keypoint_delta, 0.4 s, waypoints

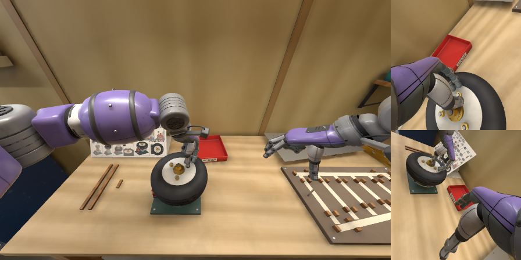R 266 289 252, 0 100 0, -71 0 71, 96, tips 15 -12 123, 23 106 124, 6 106 125, -10 40 66. L -20 355 320, -8 97 -24, -32 -26 -91, 20, tips 15 -29 124, 24 -64 125, 6 -65 126, -10 -40 66. Base. Head 0 34. Camera 1359, 0 56 83, 100 0 0

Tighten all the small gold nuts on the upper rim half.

R500500500t500500500i500500500m501500500r500500500 L494511499t500501500i500500500m500500500r500500500
